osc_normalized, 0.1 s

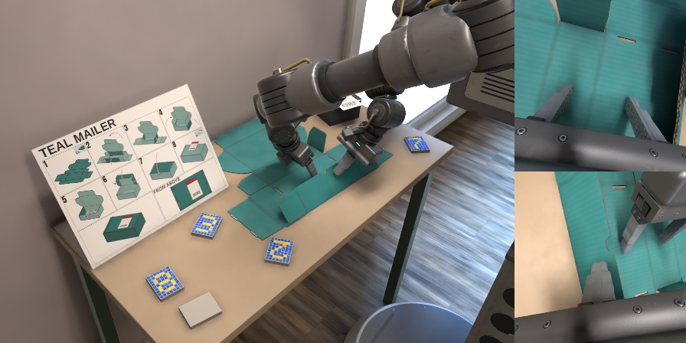R 396 35 51, 36 30 -88, 93 -14 34, 0. L 509 49 18, -7 -47 -88, -99 14 0, 80. Camera -102 973 875, 50 -60 -62, -76 -65 0

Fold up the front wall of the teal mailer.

[0.014, 0.001, -0.027, 0.000, 0.000, 0.000, 1.00, 0.000, 0.000, 0.000, 0.000, 0.000, 0.000, -0.45]
